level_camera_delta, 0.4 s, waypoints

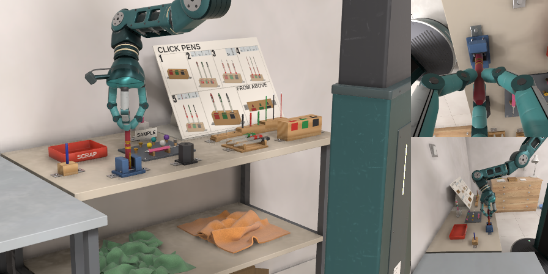R -190 378 1627, 0 100 0, -1 0 100, 8, tips 0 -12 152, 10 6 152, -10 6 152. Base. Camera 504, 0 24 97, 100 0 0

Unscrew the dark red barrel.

R500499501500395500492t500514492i481489488m518489488 B500500500
